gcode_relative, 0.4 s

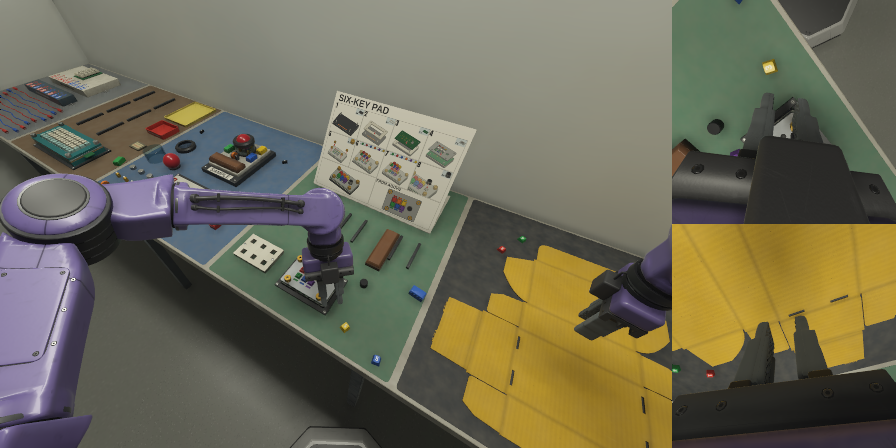R 333 -440 153, 0 0 -100, -77 64 0, 24. L 409 17 84, -30 -8 -95, -18 98 -2, 22. Base. Camera 128 1 639, 66 2 -75, 2 -100 0

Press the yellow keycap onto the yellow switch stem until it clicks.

T2 G91 G1 X-17.9 Y-9.5 Z-4.0 A0.9 B-2.1 C-41.1 S28.2
